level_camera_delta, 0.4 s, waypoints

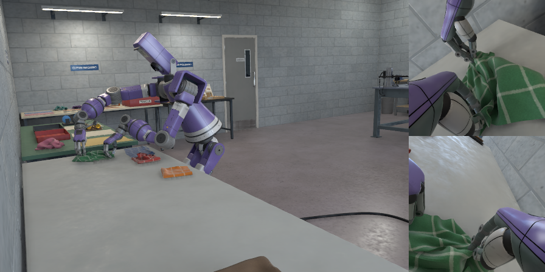R -717 411 1871, 0 100 0, 16 0 -99, 0, tips 14 50 121, 24 55 125, 3 58 125, -12 51 122. L -573 443 1912, -4 100 -3, 80 5 60, 0, tips 16 -42 121, 21 -56 123, 4 -55 123, -13 -57 122. Base. Camera 1257, -1 18 98, 100 5 0

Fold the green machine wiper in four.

R499500500500500500501t506522487i495482492m501491495r500500500 L498504498499500500500t503474487i499517494m501507498r500504500
